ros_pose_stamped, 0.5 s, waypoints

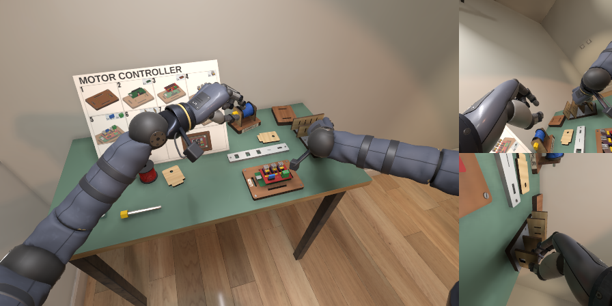R 581 -468 55, 8 -76 -64, 100 7 4, 1, tips 15 38 124, 24 54 126, 6 54 125, -10 40 62, -21 40 56. L 563 -146 242, 35 -68 -65, -29 57 -76, 5, tips 15 -32 124, 15 -62 126, 6 -44 74, -10 -40 66, -21 -39 60. Base. Head -14 46. Camera 129 -19 558, 68 -16 -71, -23 -97 0
right_pose: {position: {x: 0.5810, y: -0.4678, z: 0.0554}, orientation: {x: 0.623, y: 0.658, z: -0.276, w: 0.320}}
right_gripper: {position: 0.0009}
right_thumb: {thumb_x: 0.0150, thumb_y: 0.0378, thumb_z: 0.1239}
right_index: {index_x: 0.0238, index_y: 0.0538, index_z: 0.1257}
right_middle: {middle_x: 0.0057, middle_y: 0.0536, middle_z: 0.1251}
right_ring: {ring_x: -0.0095, ring_y: 0.0404, ring_z: 0.0624}
right_little: {little_x: -0.0208, little_y: 0.0396, little_z: 0.0563}
left_pose: {position: {x: 0.5631, y: -0.1462, z: 0.2417}, orientation: {x: -0.212, y: 0.882, z: -0.409, w: 0.098}}
left_gripper: {position: 0.0051}
left_thumb: {thumb_x: 0.0147, thumb_y: -0.0325, thumb_z: 0.1245}
left_index: {index_x: 0.0154, index_y: -0.0615, index_z: 0.1257}
left_middle: {middle_x: 0.0064, middle_y: -0.0437, middle_z: 0.0740}
left_ring: {ring_x: -0.0098, ring_y: -0.0403, ring_z: 0.0663}
left_little: {little_x: -0.0212, little_y: -0.0394, little_z: 0.0600}
base: {forward: 0.0000, left: 0.0000, turn_left: 0.000}
head: {pan: -0.236, tilt: 0.796}

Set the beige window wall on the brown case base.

right_pose: {position: {x: 0.5784, y: -0.4569, z: 0.1002}, orientation: {x: 0.603, y: 0.676, z: -0.267, w: 0.328}}
right_gripper: {position: 0.0000}
right_thumb: {thumb_x: 0.0171, thumb_y: 0.0545, thumb_z: 0.1179}
right_index: {index_x: 0.0215, index_y: 0.0445, index_z: 0.1222}
right_middle: {middle_x: 0.0053, middle_y: 0.0444, middle_z: 0.1212}
right_ring: {ring_x: -0.0100, ring_y: 0.0404, ring_z: 0.0582}
right_little: {little_x: -0.0210, little_y: 0.0406, little_z: 0.0528}
left_pose: {position: {x: 0.5631, y: -0.1461, z: 0.2418}, orientation: {x: -0.212, y: 0.882, z: -0.409, w: 0.098}}
left_gripper: {position: 0.0055}
left_thumb: {thumb_x: 0.0146, thumb_y: -0.0324, thumb_z: 0.1245}
left_index: {index_x: 0.0153, index_y: -0.0613, index_z: 0.1256}
left_middle: {middle_x: 0.0063, middle_y: -0.0429, middle_z: 0.0739}
left_ring: {ring_x: -0.0098, ring_y: -0.0404, ring_z: 0.0665}
left_little: {little_x: -0.0210, little_y: -0.0395, little_z: 0.0601}
